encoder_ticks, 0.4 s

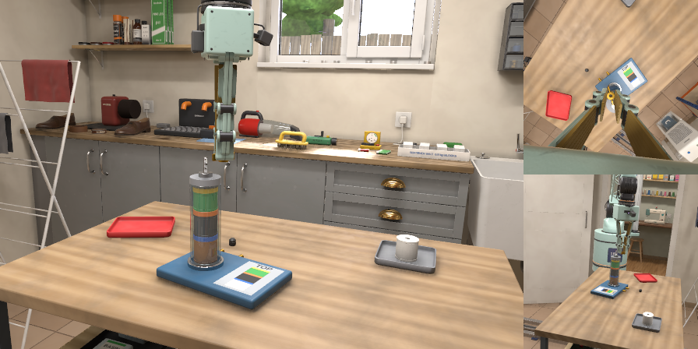R joints 13 34 105 0 42 -16, 748 -167 1098, -1 0 -100, 5 -100 0, 18. Torso joints 220. Base. Camera 689 -975 1220, 16 96 -21, 99 -16 3
2196,2434,3245,2046,2520,1868,18,220,0,0,2048

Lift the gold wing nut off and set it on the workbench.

2158,2524,3195,2047,2471,1837,0,220,0,0,2048
